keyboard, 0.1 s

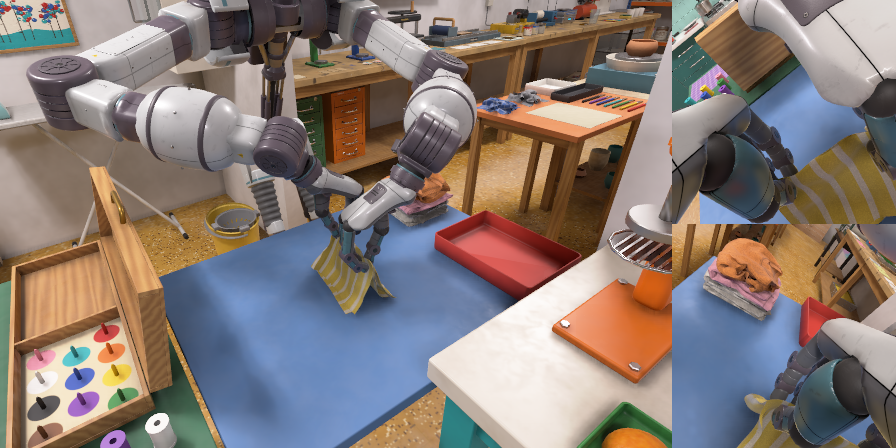R -13 479 773, 0 100 1, 91 -1 41, 0, tips 22 50 151, 32 69 153, 5 70 153. L 37 478 661, 0 100 0, 91 0 41, 0, tips 23 -52 151, 33 -70 154, 6 -70 153. Base. Camera 585, -2 51 86, 100 5 0

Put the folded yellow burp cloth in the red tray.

R> d2 r7 L> d2 r7
